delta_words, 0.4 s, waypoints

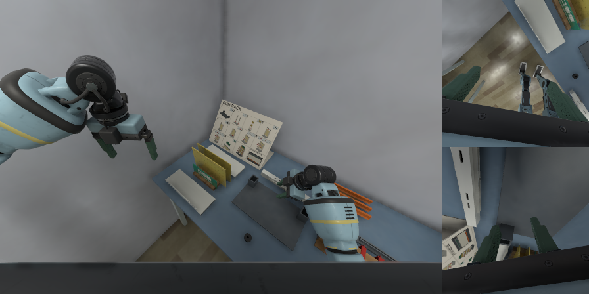R 268 601 350, -30 91 27, -26 19 -94, 50. L -253 308 295, -4 100 -1, 100 4 -3, 110. Base. Head 0 43. Camera 708, 0 69 73, 100 0 0

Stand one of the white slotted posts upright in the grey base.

R right 71 down 20 away 67 tipnear 3 cw 23 tipleft 15 L right 0 B500500500
